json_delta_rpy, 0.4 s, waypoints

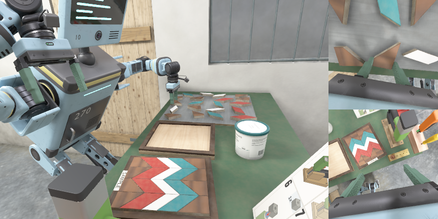R 399 -332 331, 33 -8 -94, -1 -100 8, 110. L 356 455 39, -1 0 -100, 0 -100 0, 53. Base. Camera 814 -640 444, -41 84 -36, 91 41 -7

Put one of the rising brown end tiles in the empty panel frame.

{"right": {"position": {"x": -0.1, "y": -0.1, "z": 0.0}}, "left": {"position": {"x": 3.7, "y": -20.8, "z": 29.2}, "rotation": {"roll": -0.1, "pitch": -0.1, "yaw": 1.2}, "grip": 0.46}}
